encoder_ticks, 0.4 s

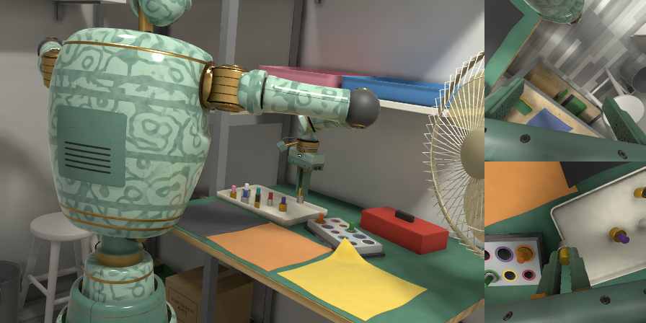R joints 87 83 -95 122 -127 89 -128, 378 -385 107, 1 1 -100, 61 79 2, 13. L joints 108 49 -91 138 132 -108 124, 341 169 232, 0 0 -100, 0 100 0, 110. Torso joints 281. Base. Camera -1096 -669 519, 93 30 -22, 33 -94 8
3039,2989,963,3435,603,3063,594,13,3275,2602,1009,3615,3549,815,3456,110,281,0,0,2048

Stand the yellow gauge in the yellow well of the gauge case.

3018,3104,976,3378,652,3023,506,0,3276,2602,1009,3615,3549,815,3456,110,281,0,0,2048
